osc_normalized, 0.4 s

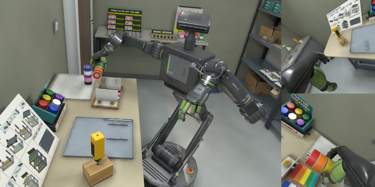R 413 -384 1043, 0 0 -100, 71 -70 0, 48, tips 15 12 125, 24 76 125, 7 76 125, -10 42 56, -22 42 51. L 449 332 1123, 1 -1 -100, -100 0 -1, 74, tips 15 -2 124, 24 -91 125, 7 -91 125, -10 -40 66, -21 -39 59. Base. Camera 1167 717 1652, -63 -59 -50, -72 69 9

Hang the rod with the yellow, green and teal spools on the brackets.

[-0.077, 0.180, -0.204, -0.008, -0.003, -0.024, 0.29, 0.000, 0.000, 0.000, 0.000, 0.000, 0.000, 0.000, 0.000, 0.000, 0.000, 0.000, 0.000, 0.000, 0.000, 0.000, 0.001, 0.002, -0.001, 0.000, 0.000, 0.000, -0.54, 0.000, 0.000, 0.000, 0.000, 0.000, 0.000, 0.000, 0.000, 0.000, 0.000, 0.000, 0.000, 0.000, 0.000, 0.000, 0.000, 0.000, 0.000]
